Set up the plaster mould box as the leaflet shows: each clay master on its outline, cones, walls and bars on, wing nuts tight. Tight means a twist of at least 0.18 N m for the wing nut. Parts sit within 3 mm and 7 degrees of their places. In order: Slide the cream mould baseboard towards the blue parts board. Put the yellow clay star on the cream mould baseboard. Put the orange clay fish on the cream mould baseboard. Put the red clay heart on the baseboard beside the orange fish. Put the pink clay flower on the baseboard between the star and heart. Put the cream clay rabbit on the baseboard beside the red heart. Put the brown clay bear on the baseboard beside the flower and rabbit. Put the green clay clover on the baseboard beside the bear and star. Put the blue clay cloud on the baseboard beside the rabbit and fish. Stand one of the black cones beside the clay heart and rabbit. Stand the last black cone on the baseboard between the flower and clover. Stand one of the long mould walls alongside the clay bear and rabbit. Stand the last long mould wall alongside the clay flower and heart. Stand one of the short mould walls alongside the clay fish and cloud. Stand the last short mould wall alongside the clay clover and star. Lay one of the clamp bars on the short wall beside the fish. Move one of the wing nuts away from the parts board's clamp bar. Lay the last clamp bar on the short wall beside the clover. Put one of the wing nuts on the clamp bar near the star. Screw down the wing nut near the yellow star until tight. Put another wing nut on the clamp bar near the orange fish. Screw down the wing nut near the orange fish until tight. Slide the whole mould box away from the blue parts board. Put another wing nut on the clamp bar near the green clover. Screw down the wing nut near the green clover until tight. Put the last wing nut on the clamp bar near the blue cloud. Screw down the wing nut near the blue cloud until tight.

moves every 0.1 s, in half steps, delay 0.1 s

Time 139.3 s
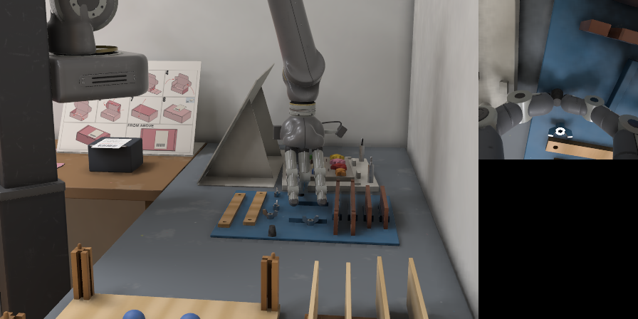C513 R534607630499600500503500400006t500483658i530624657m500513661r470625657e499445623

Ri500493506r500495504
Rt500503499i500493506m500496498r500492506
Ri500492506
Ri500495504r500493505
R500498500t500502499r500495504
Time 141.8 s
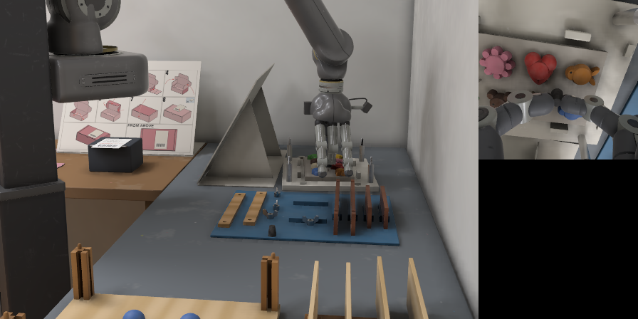C513 R555599665499600499502499400006t500483658i530616664m500513660r470610668e496455641

R499504497
R500508500
R500510500
R500508500
R500504500
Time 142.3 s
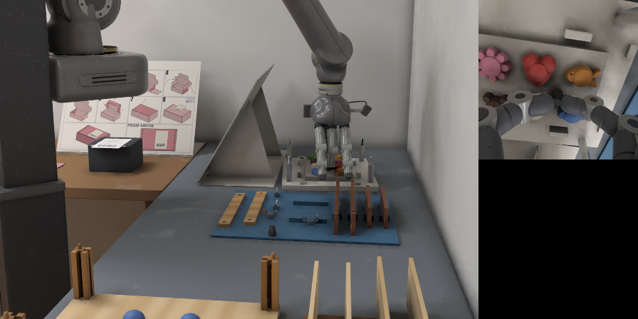C513 R555601665499600499502499400006t500483658i530616664m500513660r470610668e497456642

hold
hold
hold
Rt500501499m500498499
Rt500501500m500499500
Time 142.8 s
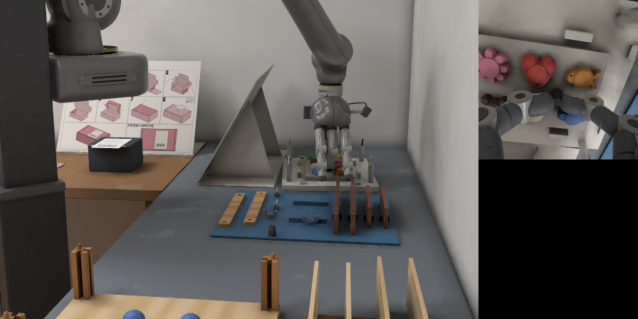C513 R555601665499600499502499400006t500483658i530616664m500513660r470610668e497456642

Rt500498500m500502500
Rt500497500m500503500
Rt500497500
Rm500502500
Rt500499500i500503497m500502500r500506496
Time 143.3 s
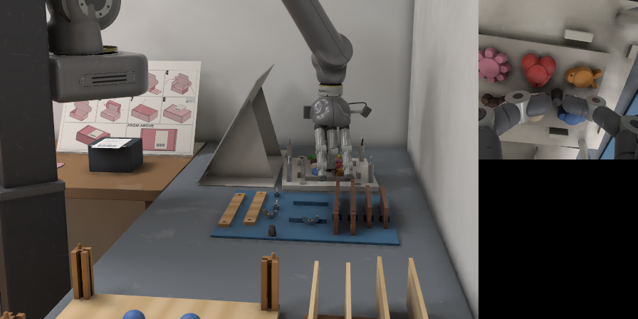C513 R555601665499600499502499400012t500480658i530616664m500515660r470610668e497456642

Rt500501500i500506495m500502500r500510493
Ri500507494r500511492
Rr500508493
Ri500503497r500505496
Ri500502498r500503497
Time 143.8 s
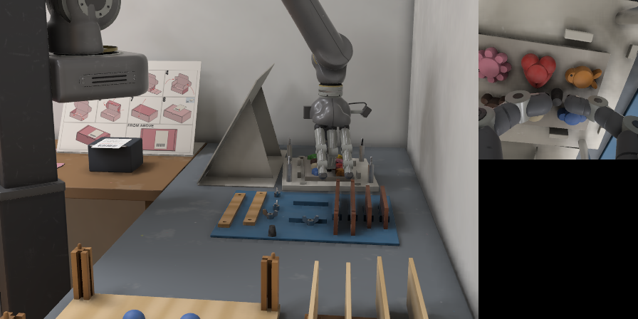C513 R555601665499600499502499400013t500481658i530623658m500517660r470623659e497456642

hold
R500492500
R500480500
R496464490500498500500r500503497
R488448471500492500500r500503497
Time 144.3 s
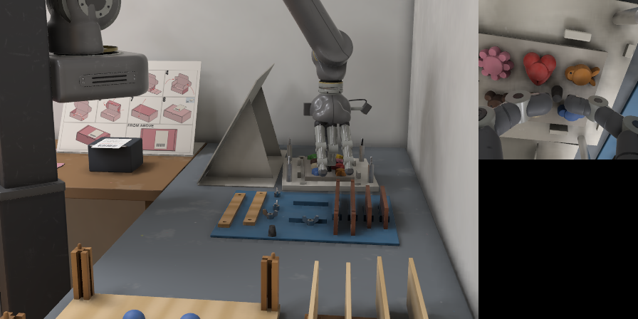C513 R554597664499600499502499400013t500481658i530624657m500517660r470619662e495453641

R480452444500484500500r500503497
R469470415500476500500r500503497
R459492396502470501500r500503497e503454427
R457504391501466503500e508464421
R458508389499466502500e509472423
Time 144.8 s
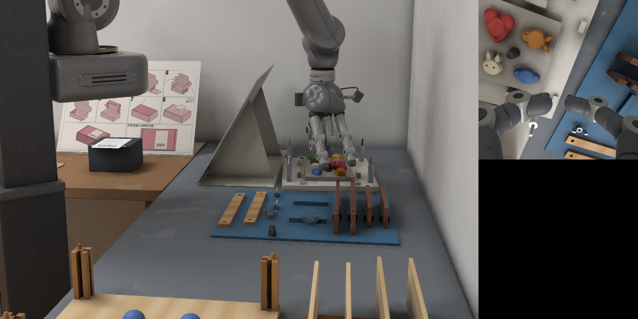C513 R546590644500600499523500403013t500481658i530624657m500517660r470616664e493440629

R458510389500468500500
R456510388500468500500r500506495
R456510388499468502500
R457510391499468502500
R457512391500470500500r500505496
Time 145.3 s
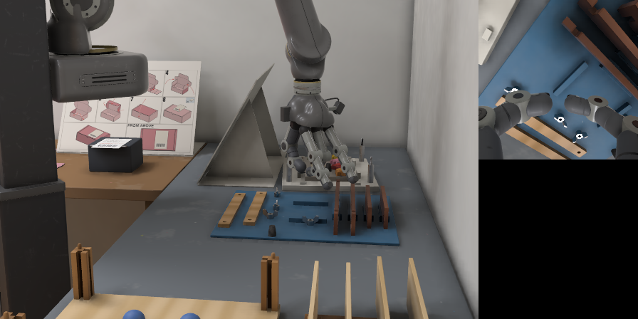C513 R533593610500600499556500417013t500481658i530624657m500517660r470618663e495433603

R458512389502470501500r500505496
R458510389502468501500r500505496
R458510389500468500500r500504496
R457510391500468500500
R459514396499470502500
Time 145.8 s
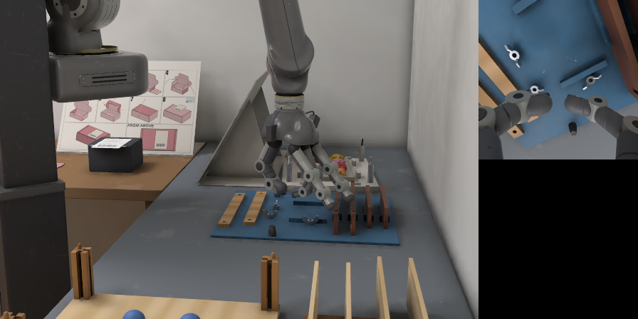C513 R522596579500600501579500438013t500481658i530624657m500517660r470623658e492433578

R464520406497474501500
R471524429498480499500
R483522458500488500500
R492514477500494500500
hold
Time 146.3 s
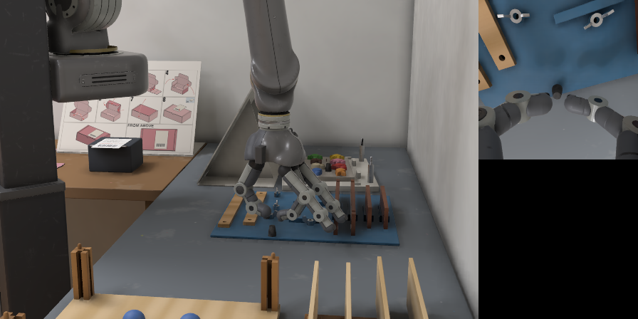C513 R515601563500600501588500452013t500481658i530624657m500517660r470624657e491436565

hold
hold
R500500500
R498508499t500495500m500504500
R497520501497502501500
